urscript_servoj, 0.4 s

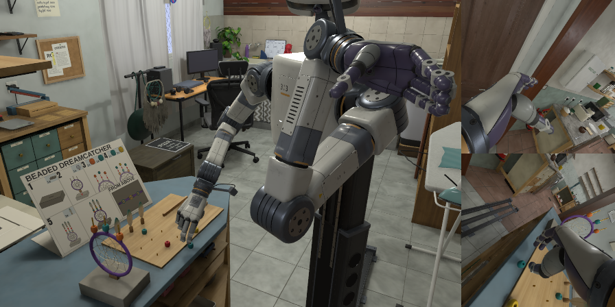R joints -11 52 -37 119 8 -34 12, 379 -205 903, 26 -10 -96, 70 70 12, 37, tips 15 21 124, 24 73 125, 6 73 125, -10 40 66, -21 39 59. L joints 61 6 5 139 -70 -106 54, 382 452 1522, 77 56 -29, 55 -83 -13, 96, tips 15 12 123, 21 -106 124, 4 -106 125, -13 -107 122, -28 -104 102. Torso joints 890. Base. Camera 764 723 1620, -47 -79 -39, -86 51 -1
servoj([-0.1847, 0.9066, -0.6380, 2.0831, 0.1455, -0.5970, 0.2076]) # right
rq_move(157) # right
set_thumb([0.015, 0.021, 0.124]) # right
set_index([0.024, 0.073, 0.125]) # right
set_middle([0.006, 0.073, 0.125]) # right
set_ring([-0.010, 0.040, 0.066]) # right
set_little([-0.021, 0.039, 0.059]) # right
servoj([1.0674, 0.0996, 0.0791, 2.4220, -1.2208, -1.8448, 0.9447]) # left
rq_move(0) # left
set_thumb([0.015, 0.012, 0.123]) # left
set_index([0.021, -0.106, 0.124]) # left
set_middle([0.004, -0.106, 0.125]) # left
set_ring([-0.013, -0.107, 0.122]) # left
set_little([-0.028, -0.104, 0.102]) # left
set_torso([0.890])
set_base([0.000, 0.000, 0.0000])

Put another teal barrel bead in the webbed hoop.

servoj([-0.2823, 0.8710, -0.5759, 2.0536, 0.0340, -0.5623, 0.2525]) # right
set_thumb([0.015, 0.021, 0.125]) # right
set_middle([0.006, 0.074, 0.125]) # right
servoj([1.0673, 0.0997, 0.0782, 2.4219, -1.2223, -1.8449, 0.9449]) # left
set_base([0.000, 0.000, -0.0002])
